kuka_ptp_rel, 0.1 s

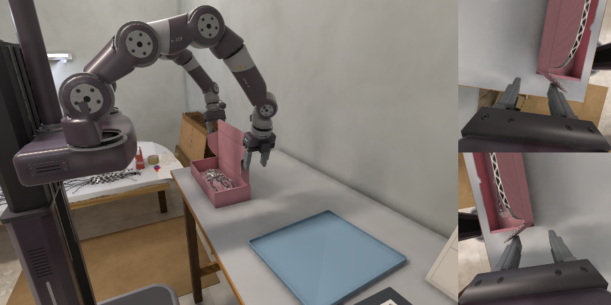R joints 0 49 15 82 30 38 66, 523 -123 158, 0 31 -95, 100 -1 0, 56. L joints 17 52 18 69 23 49 56, 532 265 156, -1 -30 -95, -100 1 0, 56. Torso joints 772. Base. Camera 123 -860 503, 36 87 -34, 92 -39 -3

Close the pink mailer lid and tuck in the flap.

R: PTP_REL {A1 0.20, A2 -0.01, A3 1.13, A4 0.02, A5 4.75, A6 1.06, A7 -4.36}
L: PTP_REL {A1 0.37, A2 0.31, A3 0.53, A4 0.10, A5 3.15, A6 1.40, A7 -2.70}
